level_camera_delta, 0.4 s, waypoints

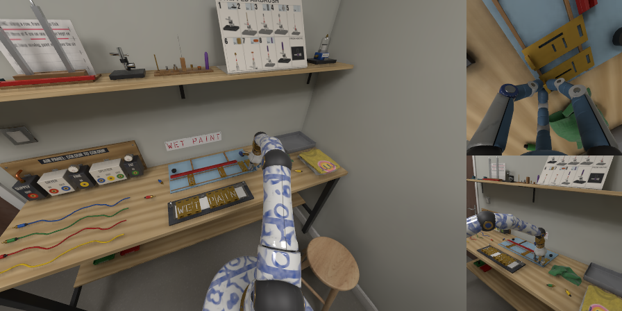R 125 694 746, -7 98 19, 62 -10 78, 5, tips 0 -10 146, 10 7 147, -9 2 144. Base. Camera 1576, 0 62 78, 100 0 0

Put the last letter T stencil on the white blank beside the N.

R500480495501500500495t500507497i489491493m506502498 B500500500
